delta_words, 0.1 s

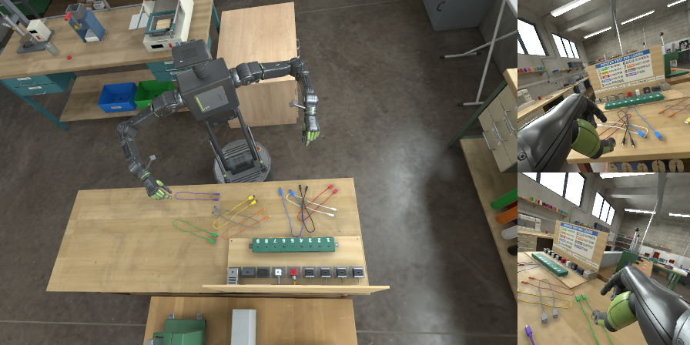R -661 1269 532, 57 79 -24, 29 -47 -83, 19, tips 15 22 125, 16 69 126, 6 44 74, -10 41 66, -21 39 60. L 58 1263 784, -28 79 -55, -29 48 83, 19, tips 15 -22 125, 16 -69 126, 6 -43 74, -10 -40 66, -21 -39 60. Base. Camera 1492, -13 89 44, 99 15 0

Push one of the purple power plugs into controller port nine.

R right 0 close 10t500505500i499498500m501500500r500499500l500500499 L right 0 close 10t500496500i500502500m500500501r500500499l501500500
